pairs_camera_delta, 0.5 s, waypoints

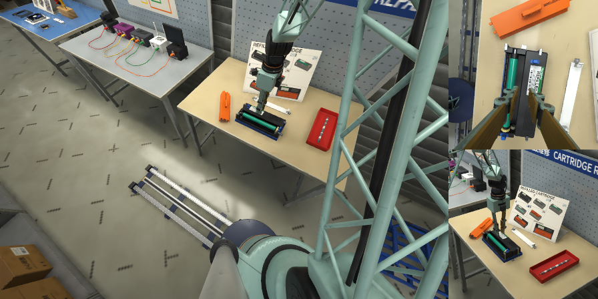R 211 -240 863, 1 49 87, 53 -74 41, 27. Camera 759, 0 -48 -88

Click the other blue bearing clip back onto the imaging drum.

position x=-60 y=-53 z=+34 rotation rx=+0.9 ry=-0.5 rz=+0.2
